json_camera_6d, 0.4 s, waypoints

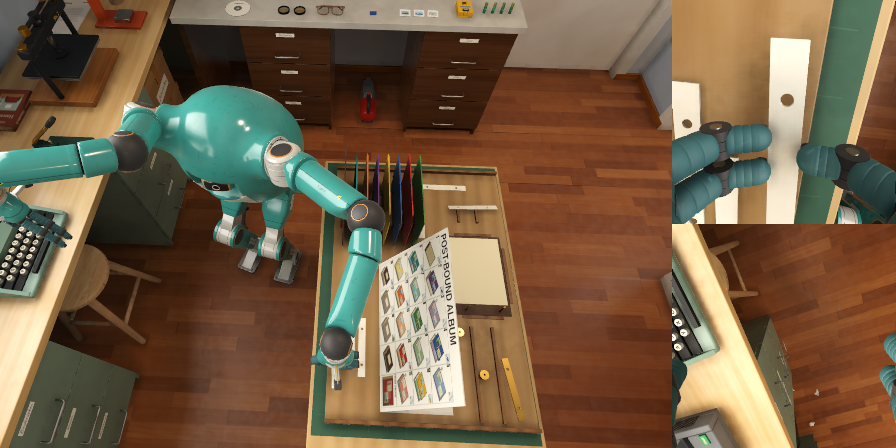R -727 16 1000, 0 48 88, 95 27 -15, 126, tips 0 -75 146, 12 74 147, -12 74 147. L -2 378 1116, -1 48 88, -100 1 -2, 14, tips 0 16 129, 12 -15 131, -12 -15 131. Base. Camera 2002, 0 -48 -88
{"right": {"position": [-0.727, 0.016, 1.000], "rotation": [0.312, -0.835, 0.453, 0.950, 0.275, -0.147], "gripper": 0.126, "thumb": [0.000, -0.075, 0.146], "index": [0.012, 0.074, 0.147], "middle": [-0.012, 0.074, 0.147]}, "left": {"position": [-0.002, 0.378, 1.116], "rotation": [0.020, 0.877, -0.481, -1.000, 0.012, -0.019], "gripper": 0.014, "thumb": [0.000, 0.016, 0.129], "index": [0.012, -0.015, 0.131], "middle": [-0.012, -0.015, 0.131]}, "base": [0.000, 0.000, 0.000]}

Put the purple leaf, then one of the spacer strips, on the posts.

{"right": {"position": [-0.727, 0.016, 1.000], "rotation": [0.312, -0.835, 0.454, 0.950, 0.275, -0.147], "gripper": 0.126, "thumb": [0.000, -0.075, 0.146], "index": [0.012, 0.074, 0.147], "middle": [-0.012, 0.074, 0.147]}, "left": {"position": [-0.003, 0.375, 1.112], "rotation": [0.019, 0.877, -0.479, -1.000, 0.012, -0.018], "gripper": 0.000, "thumb": [0.000, 0.013, 0.129], "index": [0.012, -0.012, 0.130], "middle": [-0.012, -0.012, 0.130]}, "base": [0.000, 0.000, 0.000]}
